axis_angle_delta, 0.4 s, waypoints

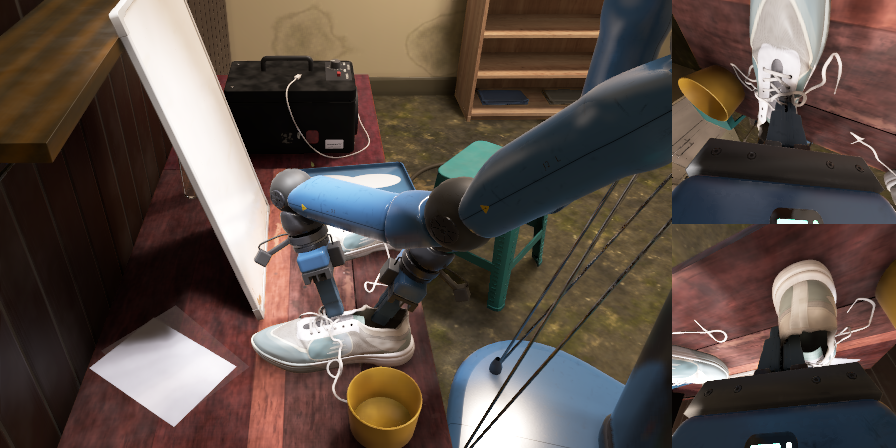R 394 15 57, 42 6 -91, -12 99 1, 8. L 474 45 81, -39 24 -89, 18 -93 -33, 2. Base. Camera 293 772 825, 19 -78 -60, -97 -25 1

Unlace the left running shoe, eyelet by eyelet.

right position: 0.0 -0.1 -0.4; rotation: -0.37 0.92 0.11 0.2; gripper: 0.0
left position: 0.3 2.4 1.2; rotation: -0.86 0.52 -0.01 0.3; gripper: 0.5
base: 0.0 0.0 0.0
